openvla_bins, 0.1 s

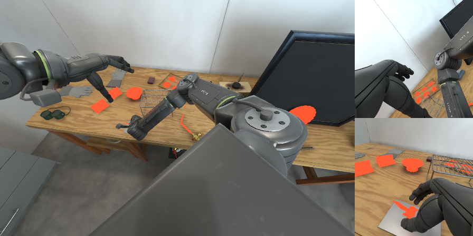R -271 36 698, -57 37 73, 14 -83 54, 36, tips 13 14 105, 20 63 105, 6 64 105, -8 34 55, -18 33 49. L -157 -93 325, 30 30 91, -50 86 -12, 81, tips 13 10 103, 18 -89 104, 3 -90 105, -11 -90 102, -24 -88 86. Base. Head -40 57. Camera 1472, 0 -54 -84

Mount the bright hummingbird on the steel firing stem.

128 130 131 128 128 128 115 128 128 128 128 128 128 128 128 128 128 128 128 128 128 128 128 128 128 128 128 128 255 128 128 128 128 128 128 128 128 128 128 128 128 128 128 128 128 128 128 128 128
